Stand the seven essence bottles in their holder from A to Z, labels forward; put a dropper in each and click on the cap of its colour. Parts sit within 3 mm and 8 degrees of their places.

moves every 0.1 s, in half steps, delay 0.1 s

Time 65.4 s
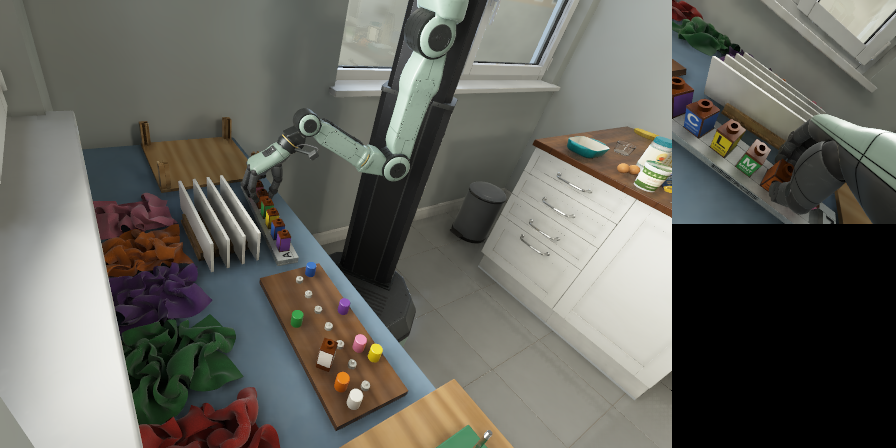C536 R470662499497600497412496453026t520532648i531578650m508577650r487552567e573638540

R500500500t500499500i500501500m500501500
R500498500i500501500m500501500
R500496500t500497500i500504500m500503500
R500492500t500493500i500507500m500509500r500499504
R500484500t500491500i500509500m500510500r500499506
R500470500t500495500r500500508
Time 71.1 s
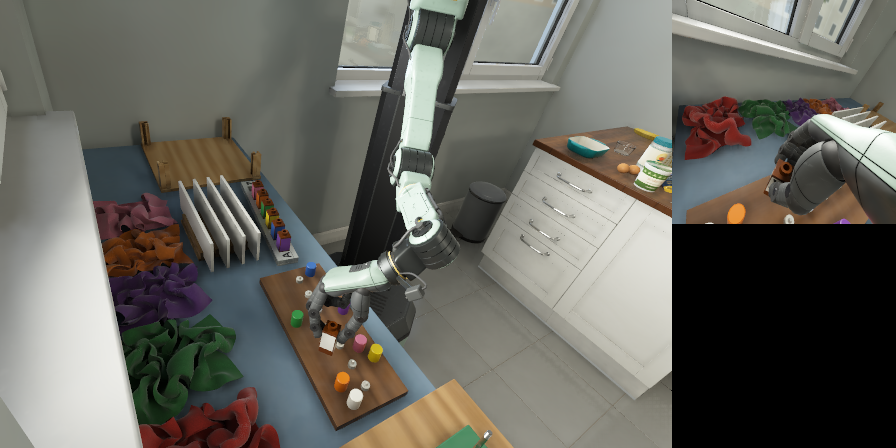C536 R523646368489595472404497529025t520532648i531577650m509575650r487549572e567604465

R472462561501492502500
R470468568501490502500r500501497
R463480580500488500500
R458490590502488499500
R454494601502486499500
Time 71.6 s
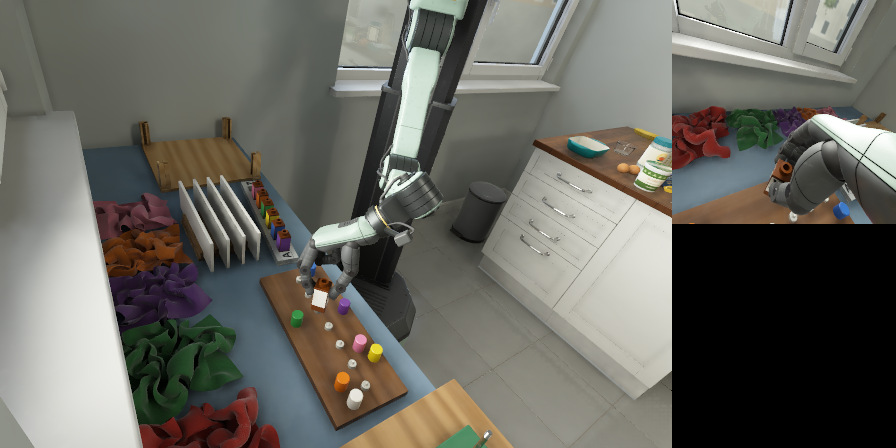C536 R516635386491595471402497521025t520532648i531577650m509575650r487551568e563617479

R451498611500484500500
R448500617501484502500
R446500621501484502500
R446502621500482500500
R446502621500482500500
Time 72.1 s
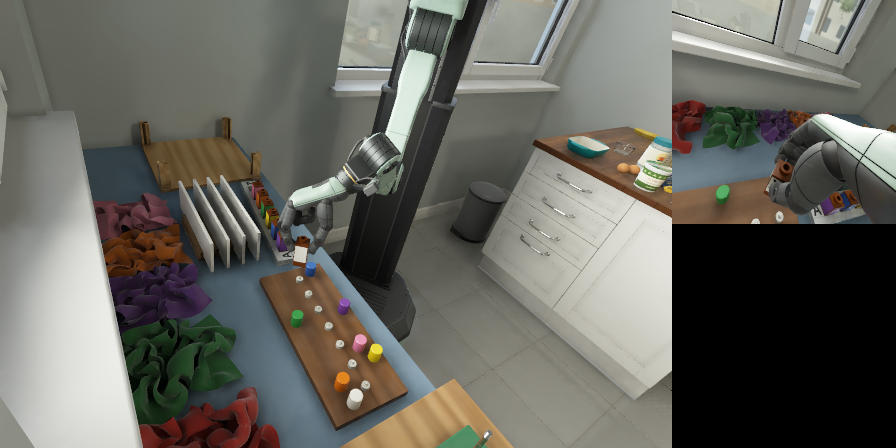C536 R503634416496595470400497506025t520532648i531577650m509575650r487551568e560630504

R448500617501484502500
R452500612503486500500
R454500605502486499500
R455500600500486500500
R456500594501486502500
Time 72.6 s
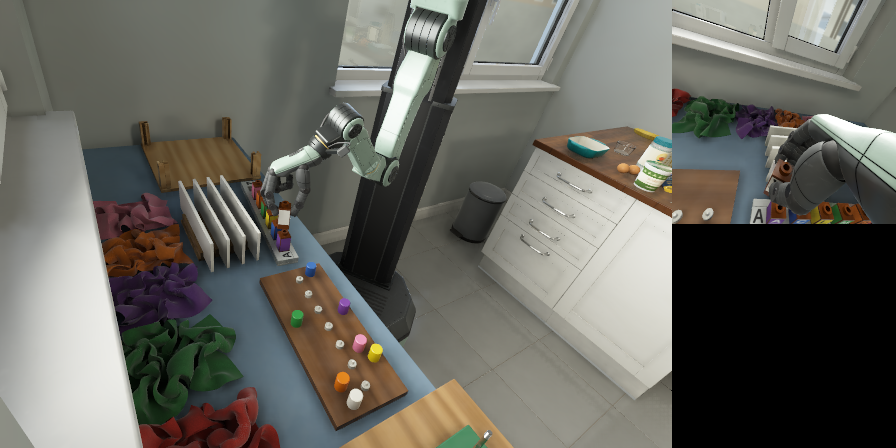C536 R489635448501595470401498489025t520532648i531577650m509575650r487551568e560636525

R458500590501488502500
R462500588500488500500
R462500588500488500500
R462500588501488502500
R461500586503488500500
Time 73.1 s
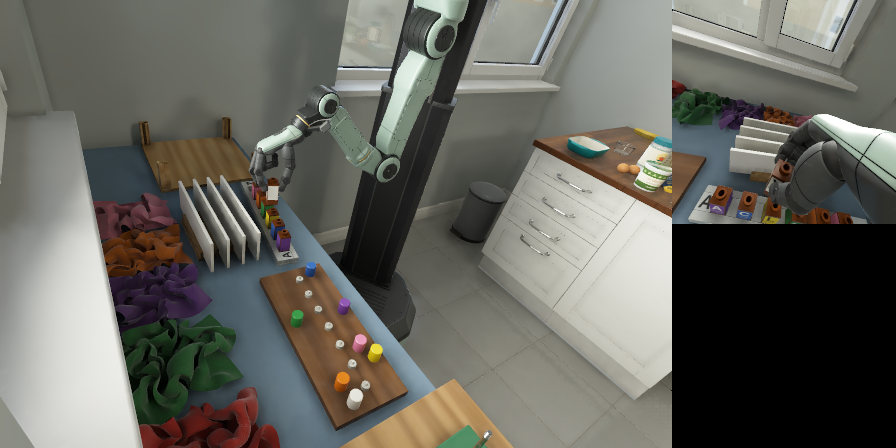C536 R479635474505595469403497476025t520532648i531577650m509575650r487551568e562637535

R461500586502488499500
R460502589500488500500
R460504592500488500500
R458512596503488500500
R455528600503486500500
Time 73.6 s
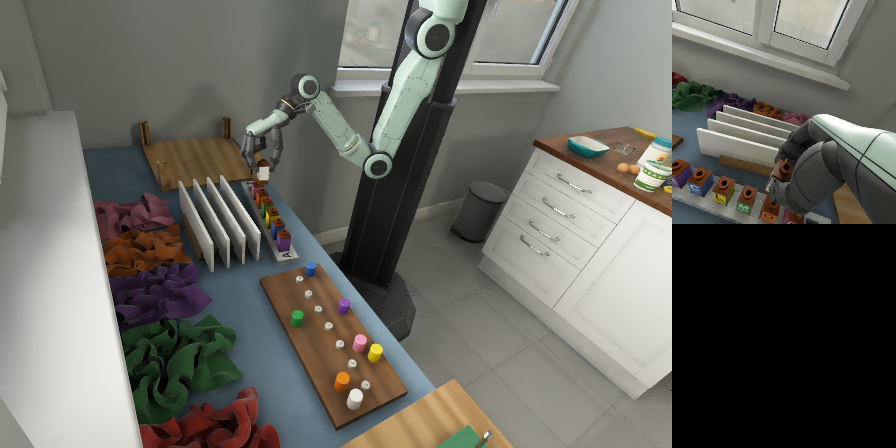C536 R468635499508595470407497464025t520532648i531577650m509575650r487551568e556636538

R458548596502486499500
R468570576500490500500
R479576549501494502500
R491566521
R499548506503500500500
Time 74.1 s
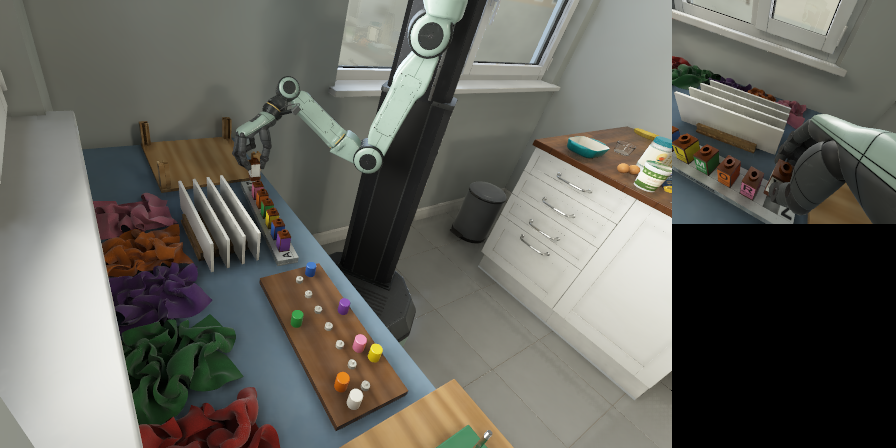C536 R458650521512595471411497454025t520532648i531577650m509575650r487551568e552636543

R500526500
R500512500
hold
hold
hold
